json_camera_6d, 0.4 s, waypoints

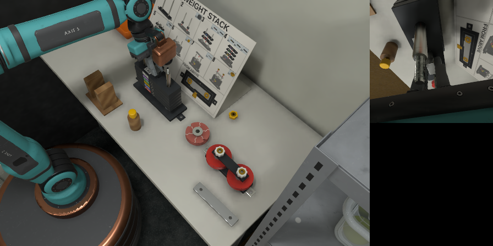R -91 -171 1097, 23 71 67, 75 -56 34, 14. Camera 1001, 0 -52 -85
{"arm": {"position": [-0.091, -0.171, 1.097], "rotation": [-0.618, -0.421, 0.664, 0.751, -0.565, 0.341], "gripper": 0.014}}

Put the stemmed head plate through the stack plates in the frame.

{"arm": {"position": [-0.091, -0.170, 1.098], "rotation": [-0.619, -0.420, 0.664, 0.750, -0.565, 0.343], "gripper": 0.034}}
